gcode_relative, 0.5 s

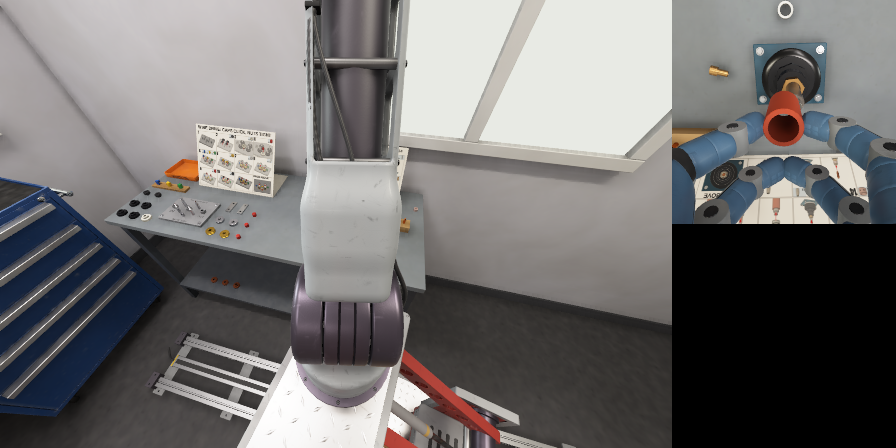R 375 -441 1064, 0 -1 -100, 98 17 0, 21, tips 19 -19 146, 18 19 146, -18 5 146, -18 -6 146. Base. Camera 160 117 1518, 28 -63 -72, -91 -41 0

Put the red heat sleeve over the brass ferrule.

G91 G1 X9.0 Y-1.2 Z-4.9 A0.0 B0.0 C0.0 S6.6
